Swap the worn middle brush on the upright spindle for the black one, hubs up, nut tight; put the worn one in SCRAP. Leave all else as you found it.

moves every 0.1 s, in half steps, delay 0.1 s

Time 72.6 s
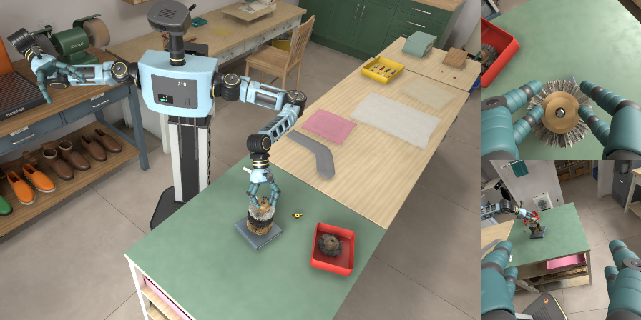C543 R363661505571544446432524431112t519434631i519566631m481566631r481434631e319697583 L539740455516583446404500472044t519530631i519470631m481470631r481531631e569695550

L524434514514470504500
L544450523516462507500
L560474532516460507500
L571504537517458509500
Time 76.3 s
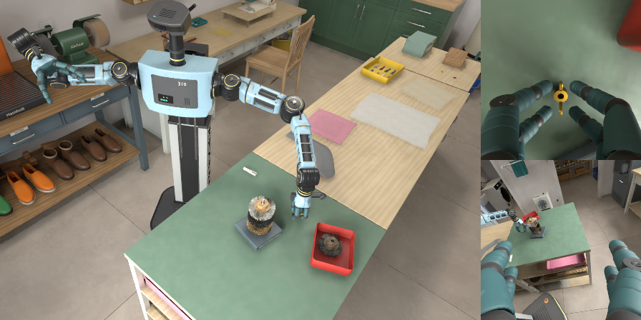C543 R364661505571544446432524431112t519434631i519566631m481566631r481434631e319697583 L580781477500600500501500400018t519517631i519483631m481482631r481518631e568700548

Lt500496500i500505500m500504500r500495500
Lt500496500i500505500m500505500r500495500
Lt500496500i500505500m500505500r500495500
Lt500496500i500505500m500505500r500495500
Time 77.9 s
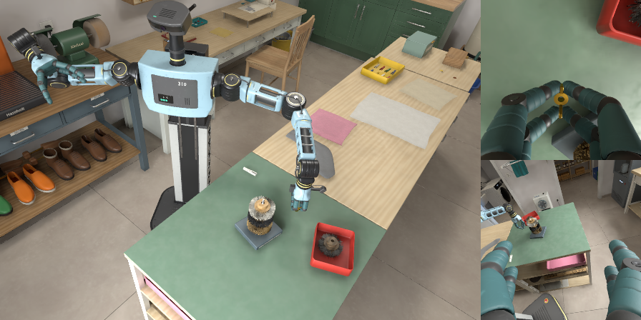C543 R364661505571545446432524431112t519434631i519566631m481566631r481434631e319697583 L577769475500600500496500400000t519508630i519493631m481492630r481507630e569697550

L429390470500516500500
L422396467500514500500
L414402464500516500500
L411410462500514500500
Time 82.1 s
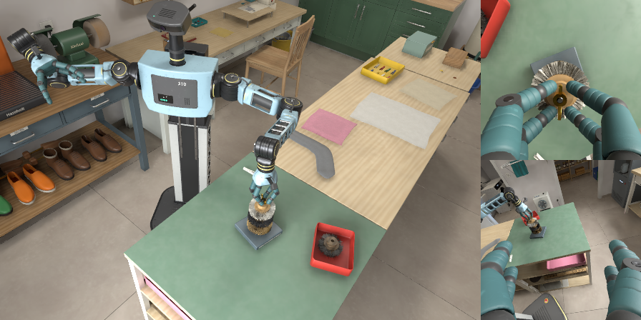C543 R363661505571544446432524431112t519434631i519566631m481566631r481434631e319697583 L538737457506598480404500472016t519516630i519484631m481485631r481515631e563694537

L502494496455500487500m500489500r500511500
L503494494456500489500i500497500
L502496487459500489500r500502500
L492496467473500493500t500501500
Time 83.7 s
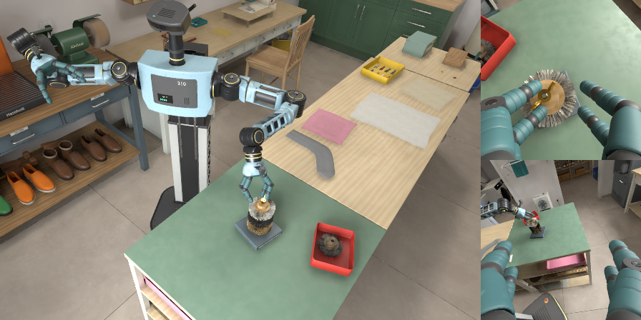C543 R363661506571544446432524431112t519434631i519566631m481566631r481434631e319697583 L532736458515584447404500472044t519530631i519470631m481475631r481530631e569694549

L521500437m500494501
L485500435m500493501e475504438
L457500446m500495501e468506438
L439498475
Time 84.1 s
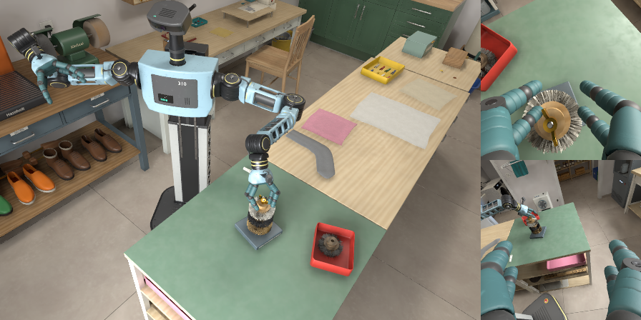C543 R364661505571544446432524431112t519434631i519566631m481566631r481434631e319697583 L536736448515584448404500471044t519530631i519470631m481468631r481530631e567695544

L437498507
L453498542m500503500
L475498564m500505499
L509500571m500507499
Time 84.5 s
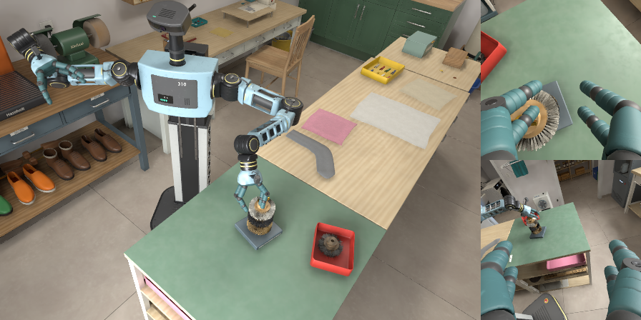C543 R364661505571545446432524431112t519434631i519566631m481566631r481434631e319696583 L527736449515584448404500472044t519530631i519470631m481464632r481530631e564695539

L536502565m500508499
L557500538
L567500507
L555500470
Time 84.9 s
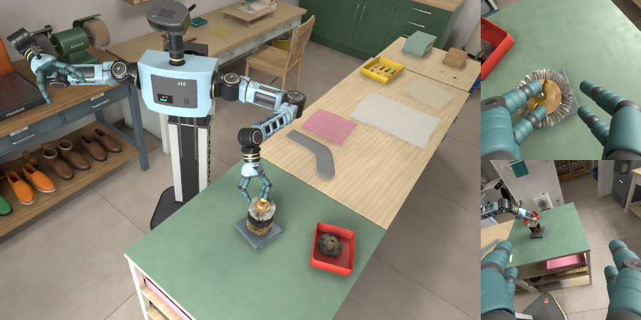C543 R363661506571544446432524431112t519434631i519566631m481566631r481434631e319696583 L532736458515584447404500472044t519530631i519470631m481475630r481530631e569694548

L535502445m500495501
L500500433m500493501
L470500437m500494501
L445500461m500496501
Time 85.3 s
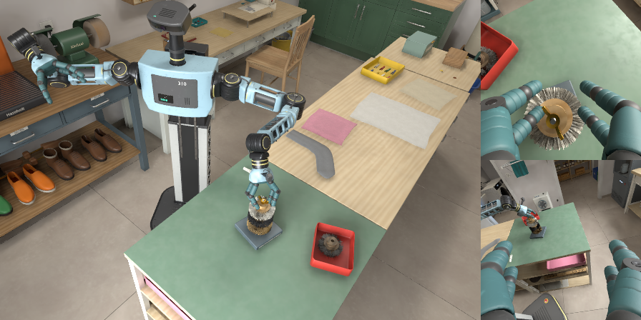C543 R364661506571544446432524431112t519434631i519566631m481566631r481434631e319696583 L537736451515584448404500471044t519530631i519470631m481472631r481530631e568695545

L434500490
L443498529m500502500
L462498554
L495498570m500506499
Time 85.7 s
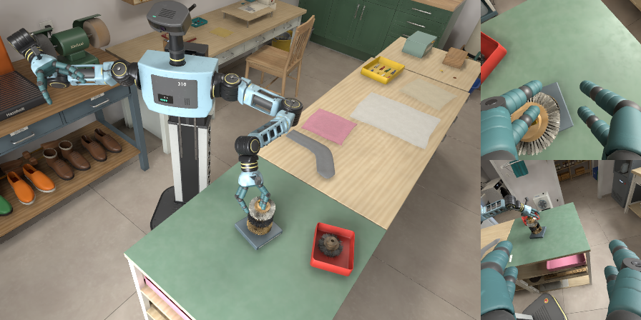C543 R364661505571545446432524431112t519434631i519566631m481566631r481434631e319696583 L527736448515584448404500472044t519530631i519470631m481464632r481530631e564696538

L523500570m500507499
L548502551m500506499
L564502523
L563502484m500499500
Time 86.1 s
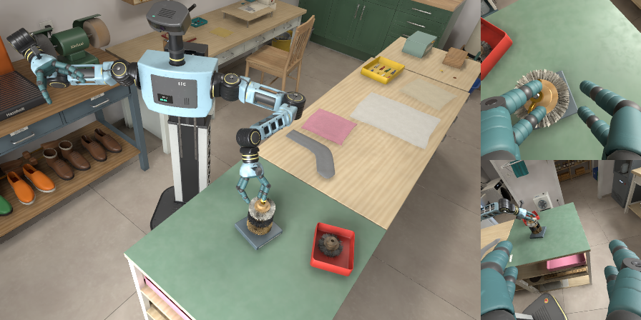C543 R363661506571544446432524431112t519434631i519566631m481566631r481434631e319696583 L530736458515584447404500472044t519530631i519470631m481474630r481530631e568695547

L546500457m500496501
L516500437m500494501
L484500433m500493501e474508439
L455500447m500495501e471504438
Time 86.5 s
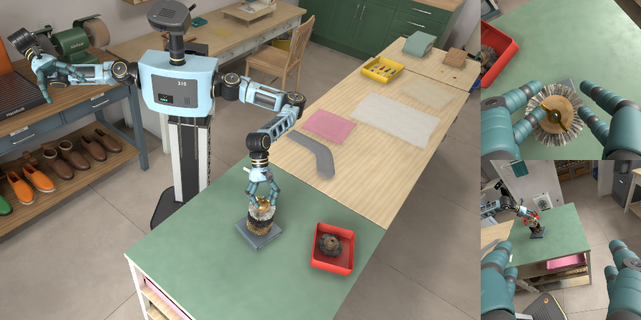C543 R364661506571544446432524431112t519434631i519566631m481566631r481434631e319696583 L537737451515584448404500471044t519530631i519470631m481471631r481530631e568695547

L438498474e473502451
L437498511
L451498543m500503500
L480498565m500505500
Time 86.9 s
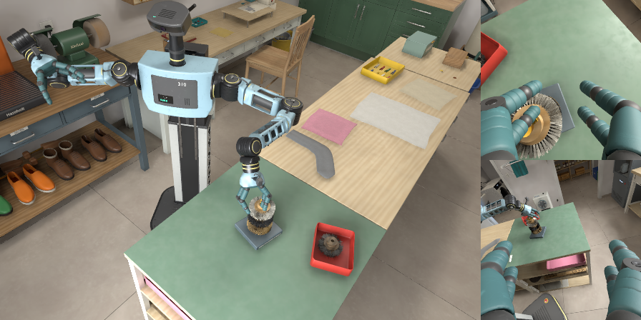C543 R364661505571545446432524431112t519434631i519566631m481566631r481434631e319696583 L528737447515584448404500472044t519530631i519470631m481465632r481530631e564695538

L510500573m500506500
L538500561m500506499
L560502539
L560502500
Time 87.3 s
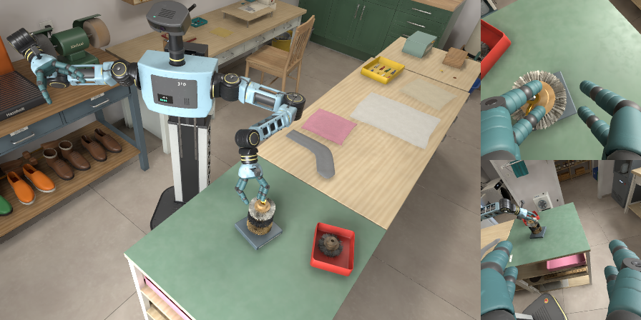C543 R363661506571544446432524431112t519434631i519566631m481566631r481434631e319696583 L529737457515584447404500472044t519530631i519470631m481473631r481530631e568694545

L548502472
L529500467m500496501
Lm500494501
Lm500495501
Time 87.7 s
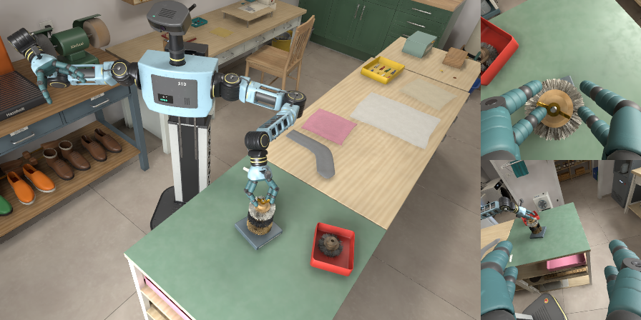C543 R363661506571544446432524431112t519434631i519566631m481566631r481434631e319696583 L536737455515584448404500471044t519530631i519470631m481474630r481530631e569694548

L500498500m500496501
Lm500497501
hold
L501488502503496501500t500488500i500512500m500500499r500489500
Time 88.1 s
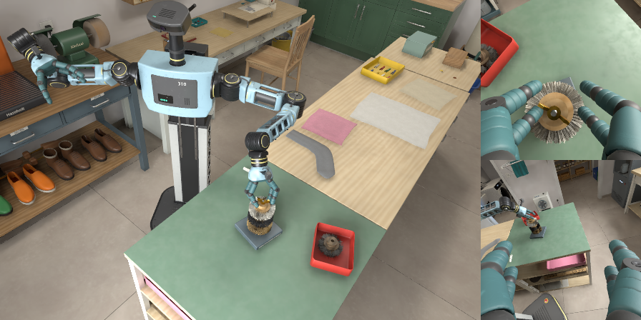C543 R363661506571544446432524431112t519434631i519566631m481566631r481434631e319696583 L537737454515584448404500471044t519530631i519470631m481469631r481530631e568694548

L501470502505490501500m500501499
L500462504515472505500t500488500i500512500m500501500r500488500
L500474507526446513500i500505500r500495500
L501490509535424521500t500496500i500505500r500496500
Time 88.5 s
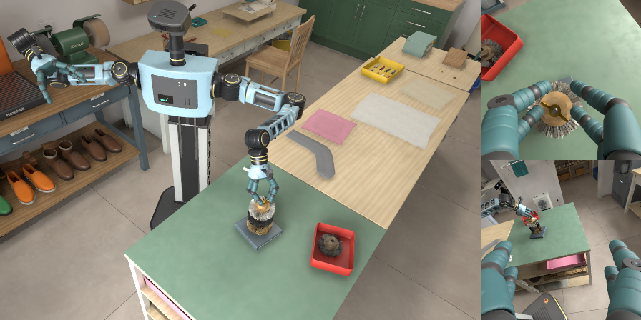C543 R364661505571544446432524431112t519434631i519566631m481566631r481434631e319696583 L537733454518587454407500463019t519517631i519482631m481469631r481519631e568694545

L502502508539414528500t500497499i500504499m500505499r500497499
L503506510538410533500t500490496i500515495m500517496r500485495
L504504511533410536500t500499500i500501500m500510500r500498500
L505504513527414538500t500503501m500510501
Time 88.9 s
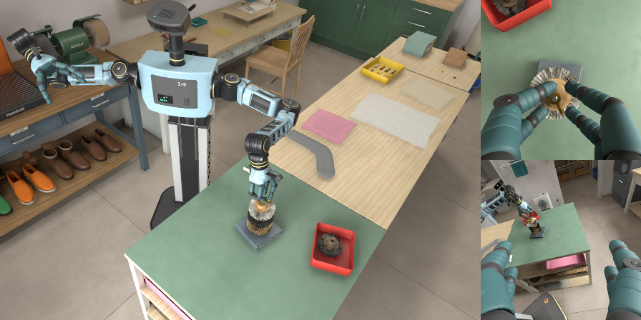C543 R363661505571544446432524431112t519434631i519566631m481566631r481434631e319696583 L538733456518597484436499423003t519510629i519490629m481478630r481511629e561694534

L505504513519424537500t500498500i500504499m500506499r500495499
L505514509512442528500t500502501i500497502m500504501r500502502
L503530505507466517500i500497501r500503501
L502536503m500501501
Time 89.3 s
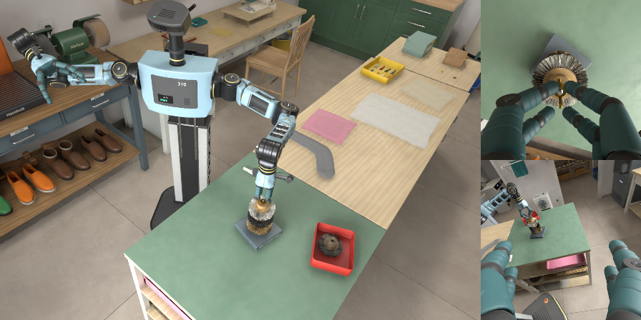C543 R363661505571544446432524431112t519434631i519566631m481566631r481434631e319696583 L538735457502600499474500403007t519512631i519489630m481485630r481511630e558695530

L499528503
L499512503
hold
hold
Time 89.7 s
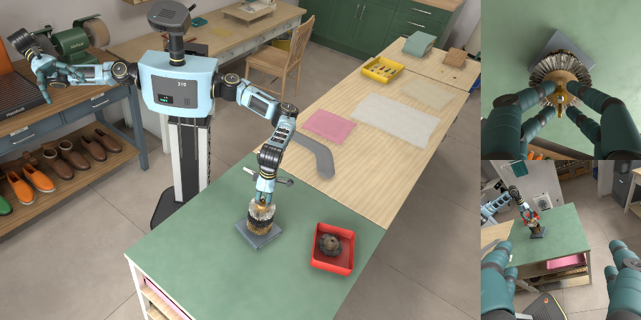C543 R363661505571544446432524431112t519434631i519566631m481566631r481434631e319696583 L538739457500600501477501403012t519514631i519486631m481485631r481515631e558697530

L501498502498516501500t500495500i500505500m500505500r500496500e501494502
L501498502498534501500
L501498502500558500500t500494500m500505500r500496500
L501500502500576500500t500494500m500505500r500495500
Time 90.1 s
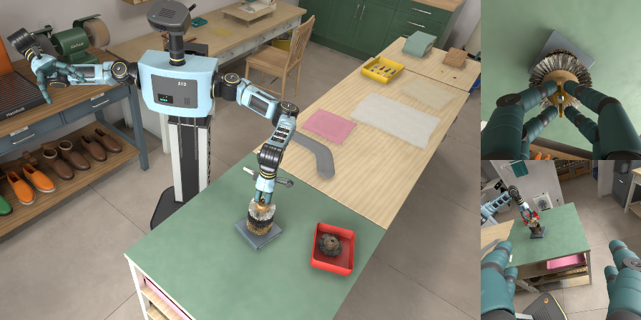C543 R363661505571544446432524431112t519434631i519566631m481566631r481434631e319696583 L538739458500600500470500405006t519511631i519488631m481488631r481512631e559696531

L501500502500600500500t500495500i500501500m500505500r500500501
L501500502500616500500m500505500r500501500
L501500502498628501500t500492496i500515494m500512495r500486494
L501500502498628501500t500485490i500529484m500523486r500472484
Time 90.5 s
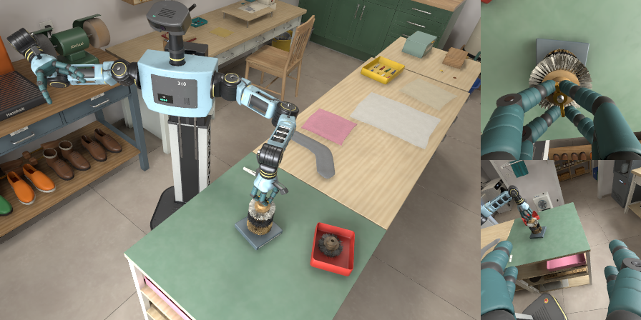C543 R363661505571544446432524431112t519434631i519566631m481566631r481434631e319696583 L538739458500600500420500440002t519505632i519487632m481494631r481512632e559696530

L501500502498610501500t500479485i500537474m500530477r500464475
L501498502500586500500t500479486i500536475r500466476
L500498500500570500500t500480487i500535476m500529478
L500496500500562500500t500480488i500534477m500529479
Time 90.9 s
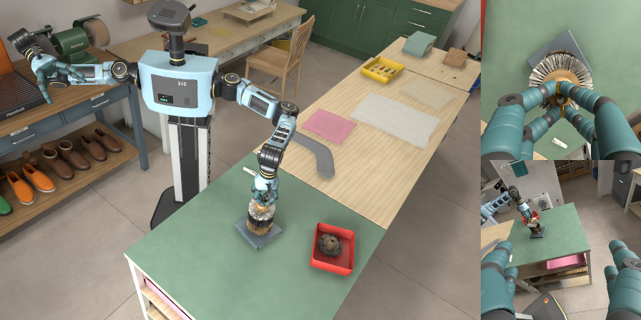C543 R363661505571544446432524431112t519434631i519566631m481566631r481434631e319696583 L538739458500600500400500497000t519504630i519490631m481495630r481510631e559696531

L500496500498560501500
L500496500498560501500
L500498500498560501500
L500496500500560500500
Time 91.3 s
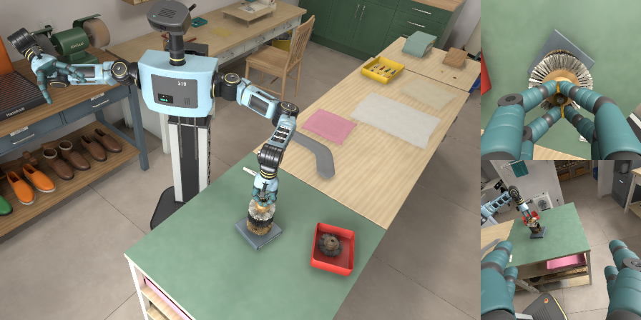C543 R364661505571544446432524431112t519434631i519566631m481566631r481434631e319696583 L538739458500600500405499532000t519504630i519490631m481496630r481510631e559696531

L500496500500560500500
L500496500500558500500
L500496500498548501500
L498496501498536501500
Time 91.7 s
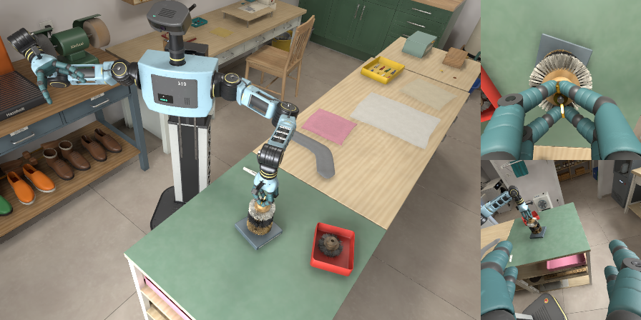C543 R363661505571544446432524431112t519434631i519566631m481566631r481434631e319696583 L538739458500600501421499561000t519504630i519490631m481496630r481510631e558696530

L498496501498526501500
L498496501500522500500
L498496501500522500500
L498496501500522500500
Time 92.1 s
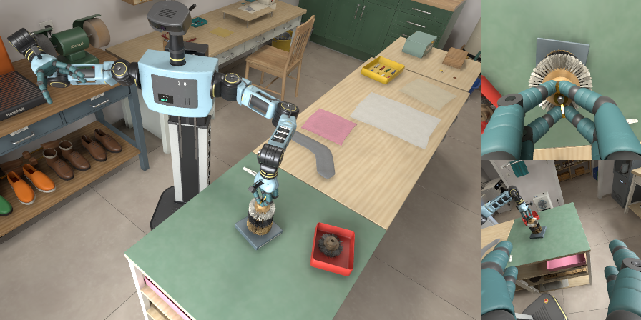C543 R364661505571544446432524431112t519434631i519566631m481566631r481434631e319696583 L538739458500600500431499572000t519503630i519489631m481496630r481511631e559696531

L498496501500522500500
L498496501498522501500t500482489i500535476m500527480
L498496501498522501500
L498496501498522501500
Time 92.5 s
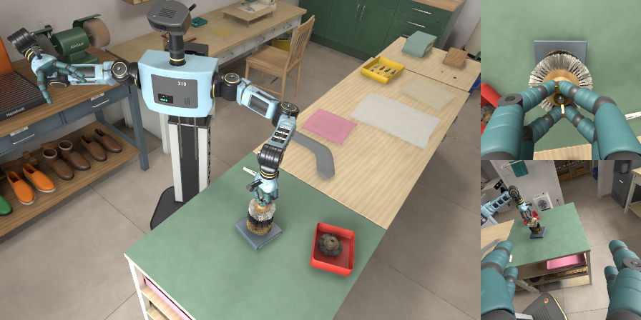C543 R364661505571544446432524431112t519434631i519566631m481566631r481434631e319696583 L538739458500600500440499580000t519503630i519489631m481497630r481511631e559696530

L498496501500522500500
L498496501500524500500
L499498503500496500500
Lm500526482
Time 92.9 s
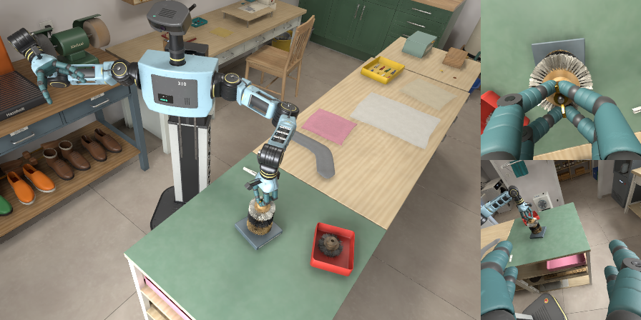C543 R364661505571544446432524431112t519434631i519566631m481566631r481434631e319696583 L538739458500600501449499586000t519503630i519489631m481497629r481511631e559696531

hold
Lt499482489i500536475m500527481r500464475
hold
L499498503500500500500t500488493i500525486m500519488r500475486
L499498503497492499500t500497499i500506498m500505498r500494498
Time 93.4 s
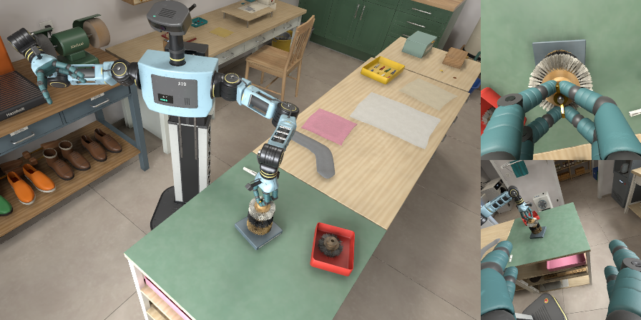C543 R364661505571544446432524431112t519434631i519566631m481566631r481434631e319696583 L538739458500600500444499583000t519504630i519490631m481496630r481510631e559696531

L499498503497488499500t500501500i500498500m500499500r500502500
L499498503497488499500t500503500i500496500m500497500r500504500
L499500503500494500500t500508500i500494500m500493500r500507500
Lt500522500i500481500m500478500r500519500
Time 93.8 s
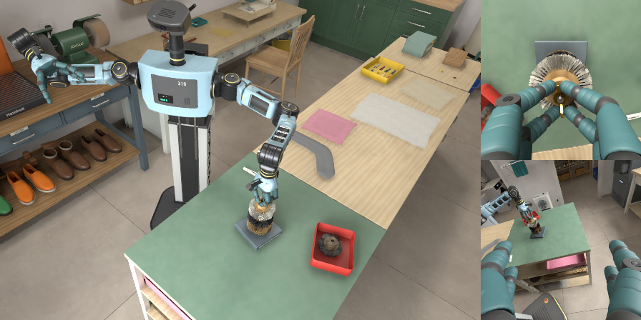C543 R364661505571544446432524431112t519434631i519566631m481566631r481434631e319696583 L538739458500600499439501579004t519507630i519486631m481492631r481513631e559696531

L501492502t500532500i500472499m500467499r500528500
L501472502t500534501i500465500m500462500r500536500
L500450504496500500500t500536500i500462499m500462500r500538500
L496432514484500496500t500526500m500472500
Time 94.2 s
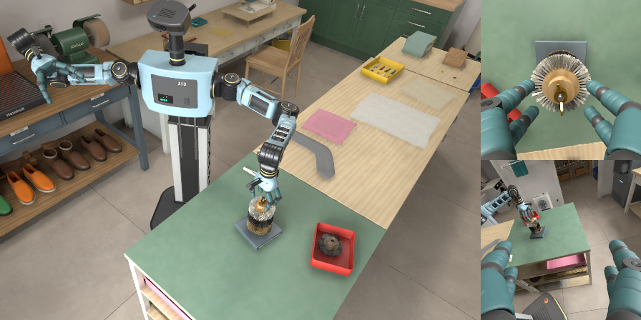C543 R363661505571544446432524431112t519434631i519566631m481566631r481434631e319696583 L538737458500600500439500579071t519543632i519456632m481458632r481544632e559696531

L493426527472500491500i500484499m500482499
L489432548463500489500t500507499
L483442566459500489500
L480458581459500489500
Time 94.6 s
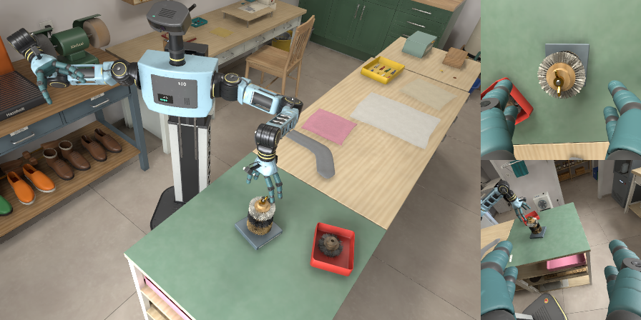C543 R363661505571544446432524431112t519434631i519566631m481566631r481434631e319696583 L537725462505598483439516578112t519565631i519434631m481435631r481566631e563693537

L477472583462500490500
L479486575470500492500
L482494557478500494500
L490500534
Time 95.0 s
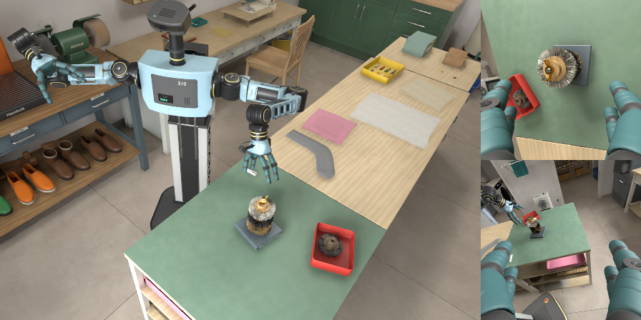C543 R363661506571544446432524431112t519434631i519566631m481566631r481434631e319696583 L533720475511592462441537572112t519566631i519434631m481434631r481566631e570691553

hold
hold
hold
hold
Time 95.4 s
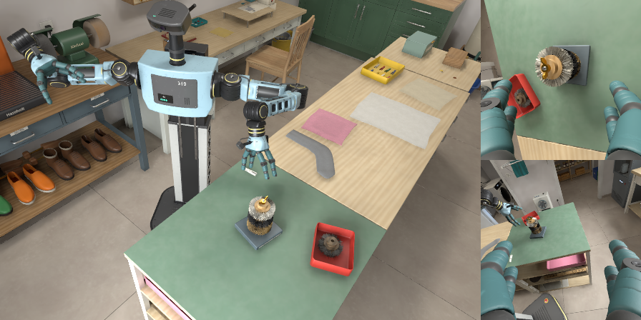C543 R363661505571544446432524431112t519434631i519566631m481566631r481434631e319696583 L532721477512591459441539570112t519566631i519434631m481434631r481566631e572690558

hold
hold
hold
hold
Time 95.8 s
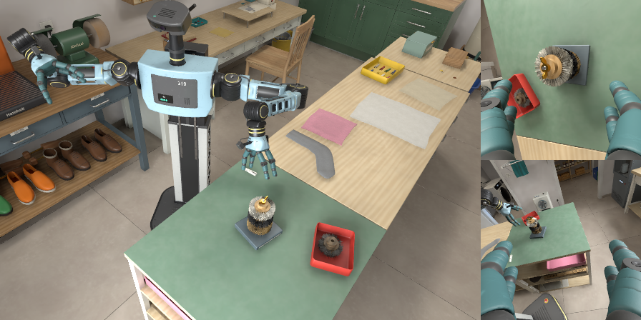C543 R363661505571544446432524431112t519434631i519566631m481566631r481434631e319696583 L532721477512591459441539570112t519566631i519434631m481434631r481566631e572690558

hold
hold
hold
hold
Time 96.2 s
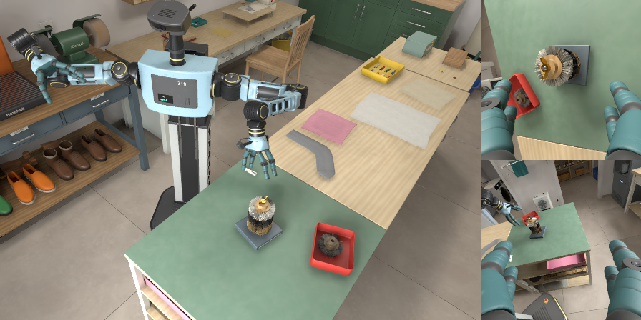C543 R363661505571544446432524431112t519434631i519566631m481566631r481434631e319696583 L532721477512591459441539570112t519566631i519434631m481434631r481566631e572690558

done
